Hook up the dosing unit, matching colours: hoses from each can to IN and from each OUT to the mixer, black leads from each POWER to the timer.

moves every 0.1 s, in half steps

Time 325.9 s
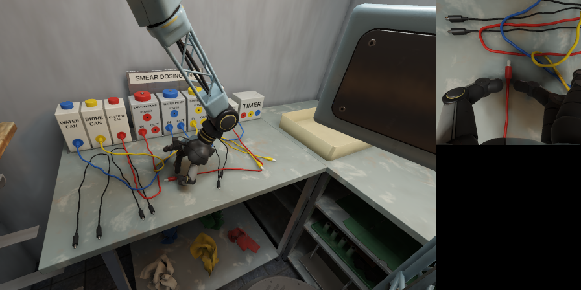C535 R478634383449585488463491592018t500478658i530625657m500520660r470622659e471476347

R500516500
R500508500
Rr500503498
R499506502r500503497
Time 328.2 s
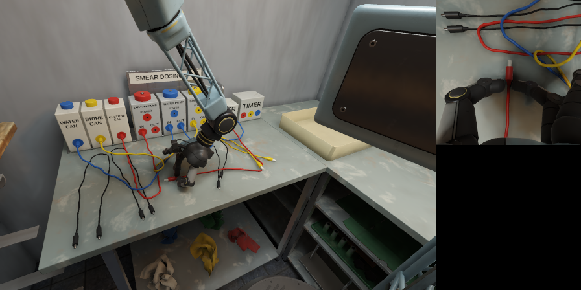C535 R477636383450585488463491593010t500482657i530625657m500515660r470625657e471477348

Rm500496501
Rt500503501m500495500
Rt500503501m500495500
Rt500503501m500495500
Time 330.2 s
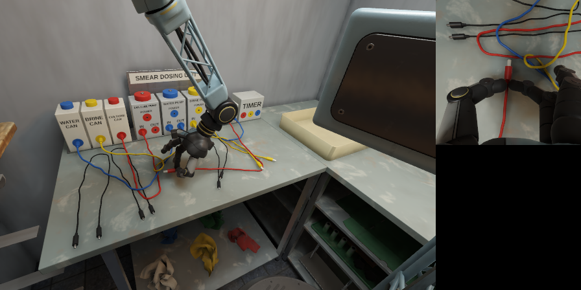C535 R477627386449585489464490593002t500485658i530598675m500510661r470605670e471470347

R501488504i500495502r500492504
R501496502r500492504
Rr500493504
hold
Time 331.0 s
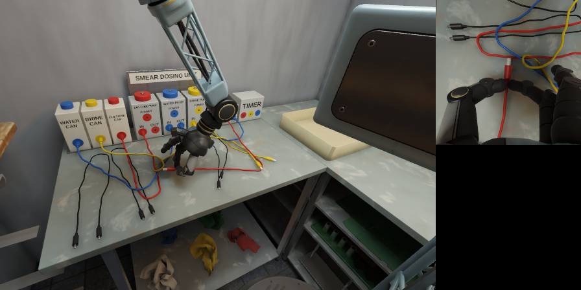C535 R477626386449585489463490593001t500485658i530595676m500509661r470595676e472467351

Re527470552
R498498499t500507496m500488493e530474553
Rm500489493e532474553
Re534474554
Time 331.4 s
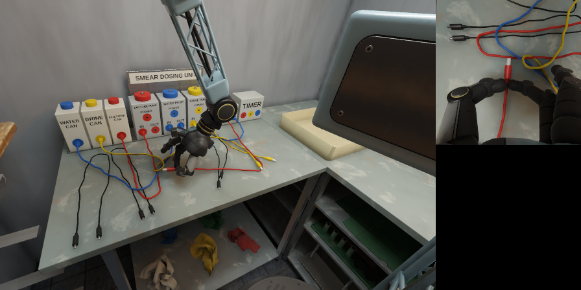C535 R477626386449585489464490593001t500485658i530595676m500509661r470595676e479461362

Rm500488493e535476552
Rm500489493e535480550
R500498500e536480548
Re538482549
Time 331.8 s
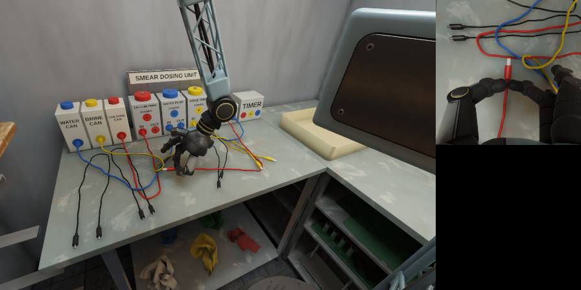C535 R477626386449585489464490593001t500485658i530595676m500509661r470595676e486456373

Re540484549
Re540486547
R500498500e533490537
Re519496520
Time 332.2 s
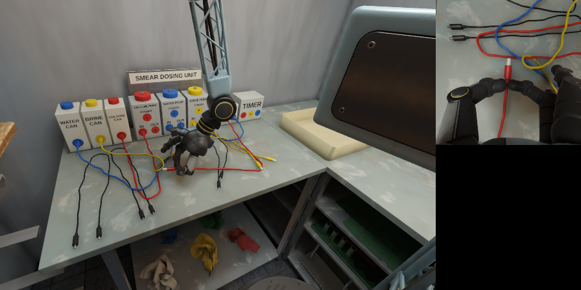C535 R477626386449585489464491593001t500485658i530595676m500509661r470595676e494453382

hold
hold
hold
R489496518500516508500
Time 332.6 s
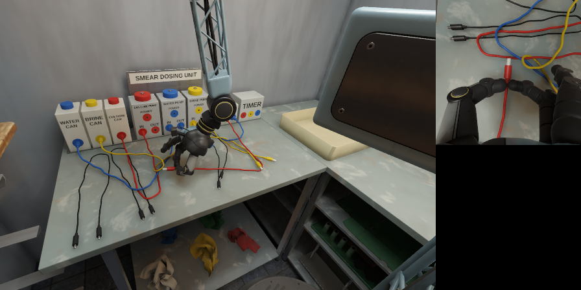C535 R476626387449585489465490593001t500485658i530595676m500509661r470595676e495453383

R477492537499532512500t500506497m500490495
R471490550500544515500e511506514
R465488554502552513500m500489494e501504502
R461490553504556509500t500507496m500489493e487500486
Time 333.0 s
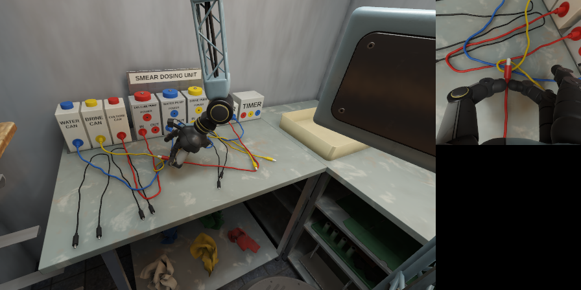C535 R469624398440580509500488599000t500486658i530595676m500506660r470595676e497454386

R461490555505558506500m500488492e474496469
R459492555506558502500t500507496m500490494e468494461
R459492555504558499500e459492448
R463496556503560497500
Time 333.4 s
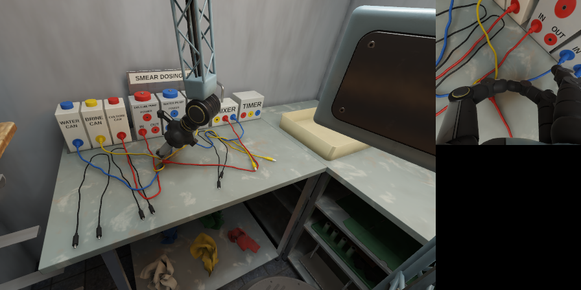C535 R461622411449579535541487590000t500487657i530595676m500505659r470595676e492452379

R465498556502560494500
R466500559499558489500
R468502559497556489500t500506497
R468510559493554488500t500504499i500493503m500495498r500495502
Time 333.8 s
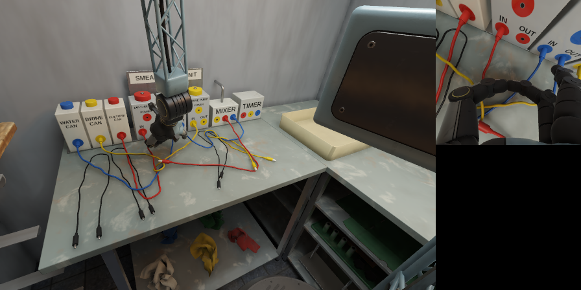C535 R455623424473582550574485566000t500487657i530595676m500505659r470595676e483452367

R468516559491550487500t500499500i500497501m500499500r500497501
R470516552493538490500i500506497m500500499r500505497
R474512538496526493500t500500499i500513494m500499499r500512494
R485506523497514495500i500514493m500499499r500513493
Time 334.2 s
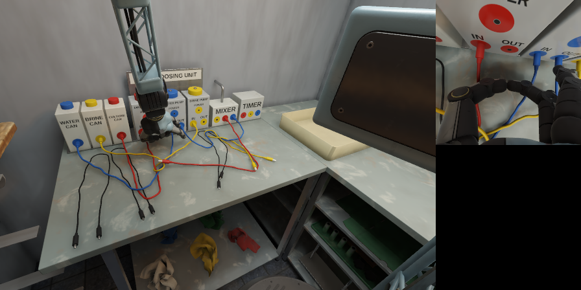C535 R450626434490586550587483546000t500486657i530600674m500506659r470600674e473462350

R491502510i500510495r500511494
Ri500507496r500507496
Rt500502499i500505497m500497498r500506497
Rt500505498i500502499m500493496r500502499
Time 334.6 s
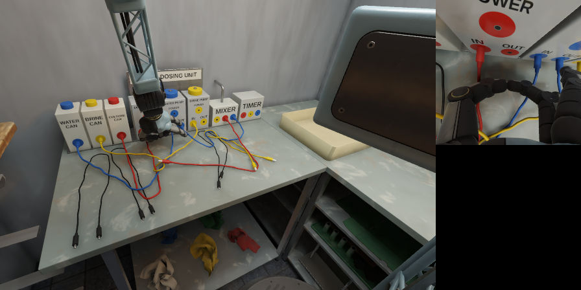C535 R449626435491586550587483545000t500486657i530609669m500506659r470608669e471465347

Rt500507497i500496502m500490494r500496502
Ri500492504r500493504
Rt500507497i500492505m500490495r500492504
Ri500492504r500492504
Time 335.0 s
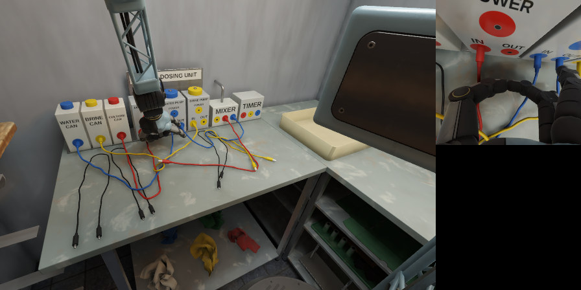C535 R449626435491586550587483545000t500488657i530602673m500506659r470601673e471465347

Ri500493504r500493503
R503498497502498501500t500506497i500496502r500497502
R513490483505490504500t500501498i500507496m500498497r500508496
R522482469510482509500t500493500i500517490m500509500r500517490e533448560
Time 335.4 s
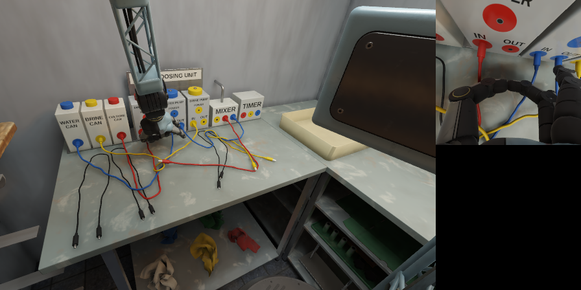C535 R451625433488585552585482549000t500487657i530600674m500506659r470601673e472462350

R528476460511472512500t500489501m500515501r500523485e546442578
R530478455511464514500i500516489m500514502r500520486e552450584
R529480452509456513500i500514490m500509501r500514489
R531484453507450512500i500511491r500506495
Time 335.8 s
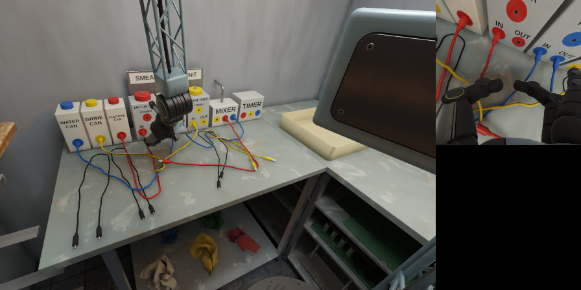C535 R457620423466578552569484570020t500478658i530621660m500520660r470623658e482452365

R532488453505446512500t500499500m500501500
R534490456502444513500
R533494458501444511500e549508567
R532498461501442511500e545514559
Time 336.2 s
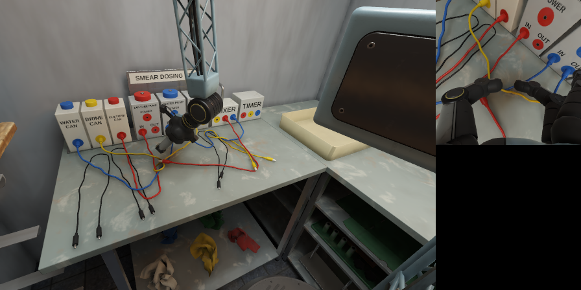C535 R463618413442574535537485592021t500477658i530625657m500521660r470625657e492451380

R529502465500442508500e546518557
R527506471500442506500e543520552
R525508472498444506500e534522541
R523510471498446506500e525524530
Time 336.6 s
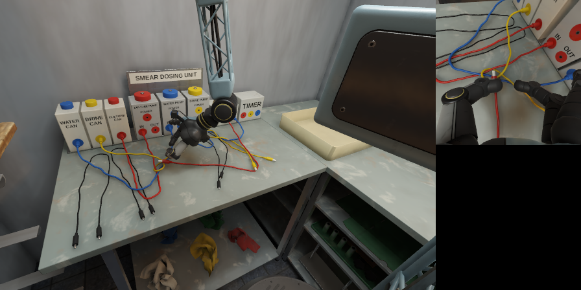C535 R468619405430571508497486599021t500477658i530625657m500521660r470625657e500455389

R516510475499454504500
R511510482499466502500
R507508492499480502500
R506506495498490499500
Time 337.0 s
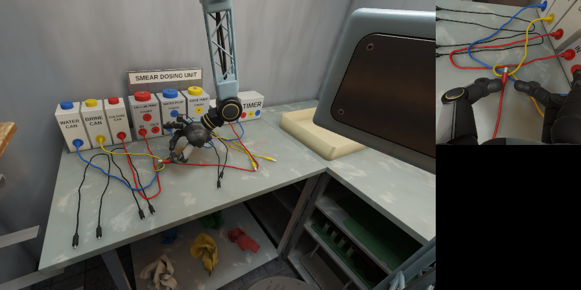C535 R469621401429570493476486596021t500477658i530625657m500521660r470625657e502459392

hold
R500500500500498500500
hold
hold
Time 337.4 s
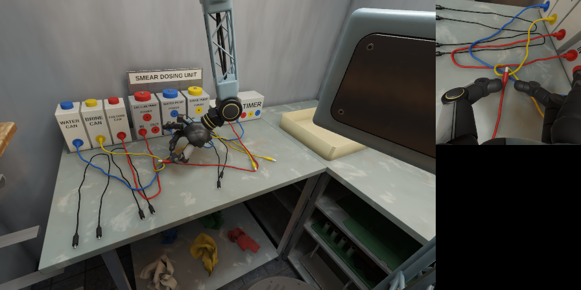C535 R470621401429570491474486596021t500477658i530625657m500521660r470625657e502459392

R500502500500502500500
R499514498504506507500
R495526494506512514500
R496532493508514517500
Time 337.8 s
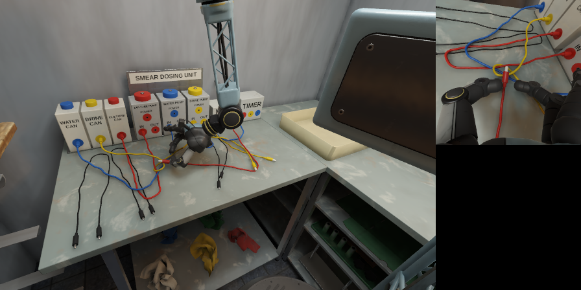C535 R469625400424565497481482596021t500477658i530625657m500521660r470625657e503464394

R496530493506512516500
R497528497503508511500
R496522499503504505500
R496516501501502502500
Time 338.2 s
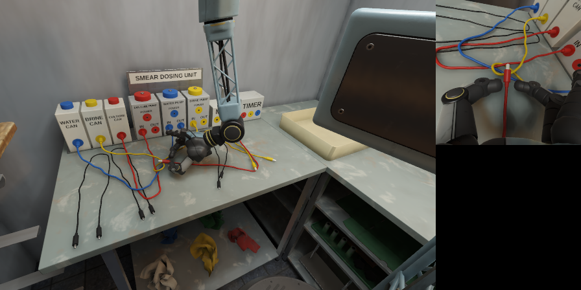C535 R468630400420560503487478597021t500477658i530625657m500521660r470625657e504474396

R498514499
R500508500
R500504500
hold
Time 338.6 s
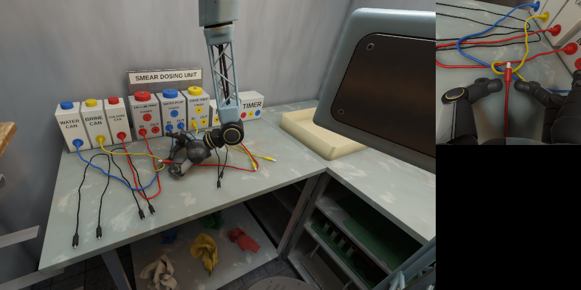C535 R468632400420560503487478597021t500477658i530625657m500521660r470625657e505476396

hold
hold
R498500499
R496500499
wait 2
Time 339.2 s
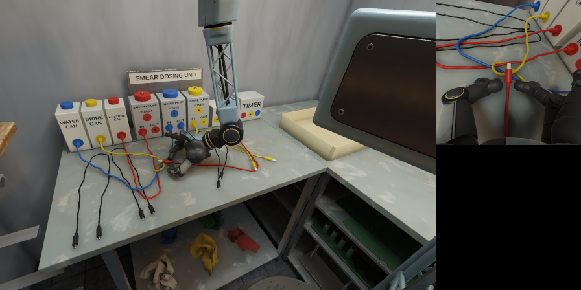C535 R467632400420560503487478597021t500477658i530625657m500521660r470625657e504476396

hold
Rt500504500m500496500
Rt500505500m500495500
Rt500505500m500495500
Rt500504500m500495500
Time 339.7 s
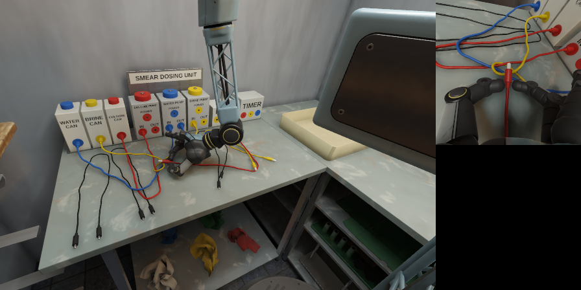C535 R467632400420560503487478597012t500481658i530625657m500516660r470625657e504476396

Rt500503500m500495500
Rt500503500m500495500
Rt500504500m500495500
Rt500500499i500499501m500498499r500499501
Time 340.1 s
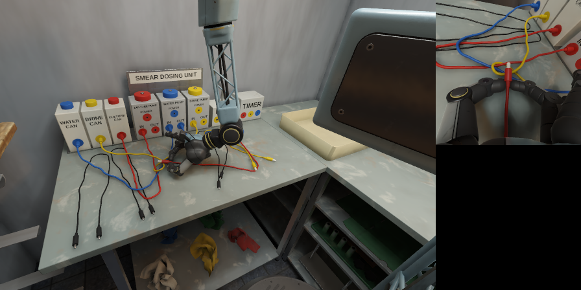C535 R467632400420560503487478597006t500483659i530625657m500513661r470625657e504476396

Rt500501498i500495504m500497497r500493506
Rt500503498i500494505m500495497
Ri500493506r500492506
Ri500494505r500492506
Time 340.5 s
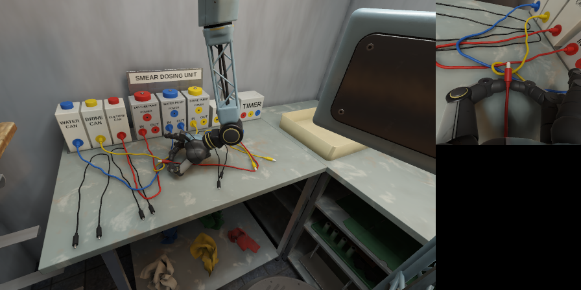C535 R467632400420560503487478597006t500483658i530618662m500513660r470617663e504476396

Ri500493505r500492505
Ri500492506m500495498r500492505
Ri500492505r500494504
Ri500493504r500496503
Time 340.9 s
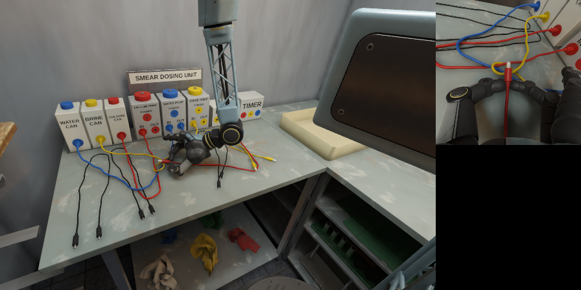C535 R467632400420560503487478597006t500483658i530609668m500512660r470608669e504476396

hold
Ri500498501m500494497
R499492502501502498500t500506497m500490495e493490494
R499484504499504498500t500510495i500498502m500484491r500497501e490480491
R495476509499510496500t500511494i500495503m500482490r500495503e492468491
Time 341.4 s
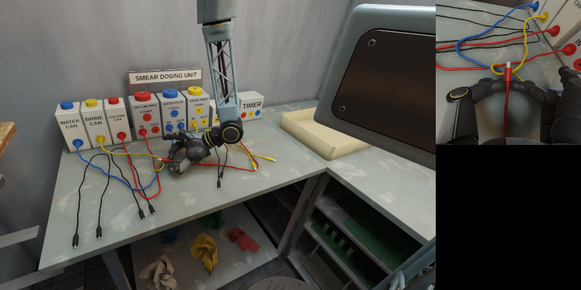C535 R467630400420560504488478597004t500484658i530606670m500511660r470606671e503474395

R494470515498516491500t500511494i500493504m500483490r500493504
R492470519496520491500i500492504r500492504
R492476519496520491500i500494503m500483490r500494503
R494484513498514493500i500495502r500496502
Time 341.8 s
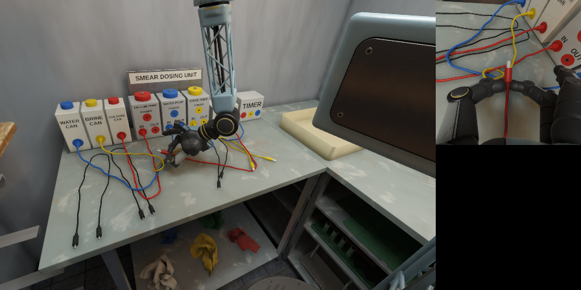C535 R466625404426565513501481598002t500485658i530598675m500511660r470598675e502464393

R496490507499508496500
R499496504501504498500
hold
Rt500509495i500499501m500486492r500498501
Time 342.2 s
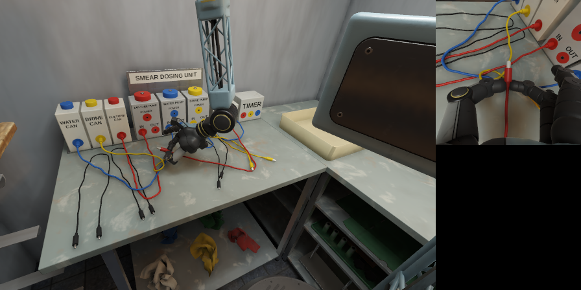C535 R465624405427567516504481598002t500485658i530595676m500511660r470596676e502462392

Rt500505497i500498501m500491495r500497501
Rt500505498i500499501m500492496r500498501
R494498507501512498500r500499500
R484494518499526496500
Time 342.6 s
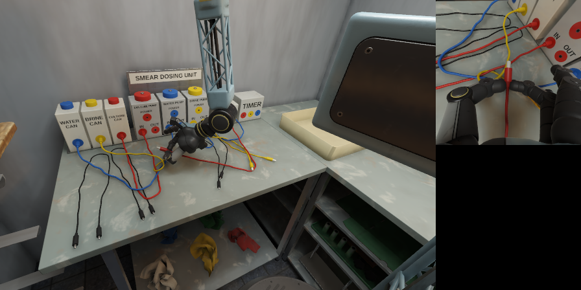C535 R465624406428567518507481598003t500485658i530594677m500511660r470594677e501462392

R478490527500540494500t500506497m500490495r500501499
R473490534500548492500t500507496i500501500m500488493e461474455
R472494540497552489500t500508495m500487492e458472450
R471496542496554486500t500509495m500485491e456472443
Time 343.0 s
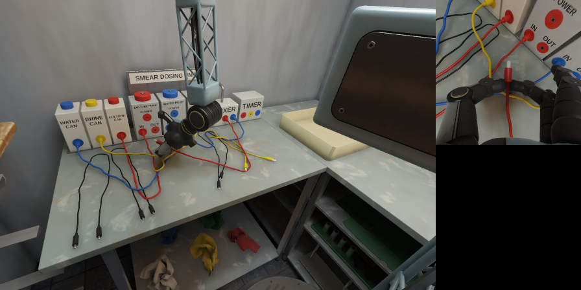C535 R459622415445572541542481589003t500485658i530595676m500511660r470595676e495457384

R475500543492554483500t500510494m500484490e454474437
R475500543489552480500t500511494m500483490
R474502545489550482500
R475506543490548485500
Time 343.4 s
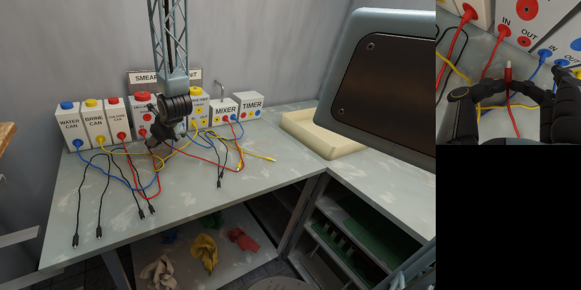C535 R455623425471581551570481569002t500485658i530595677m500511660r470595676e486453372

R477510541491544489500
R478512539496540493500
R480514540501538496500
R478512533502530499500
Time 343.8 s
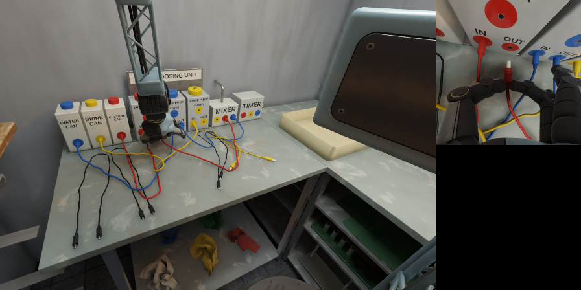C535 R451626433490584554586480547002t500485658i530595677m500511660r470595676e475460354

R481510528504520499500
R490504520504512499500
R495502511
Rt500508495i500499500m500486492r500499501
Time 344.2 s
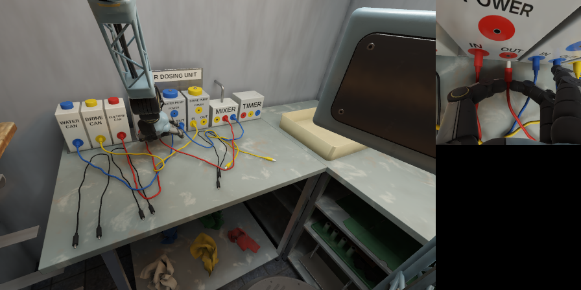C535 R448627437494583556589479541002t500485658i530595677m500511660r470595676e468470341

hold
Rt500509495m500484491
Rt500510494m500483490
R500500500i500506497r500505497
Ri500511495r500511495
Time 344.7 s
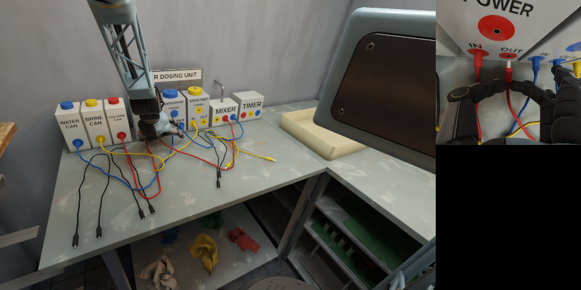C535 R448627437494583556589479541002t500485658i530597675m500511660r470596676e468470340

Ri500511495r500511495
Ri500510494r500510494
Ri500510494r500510494
Ri500510493r500510493
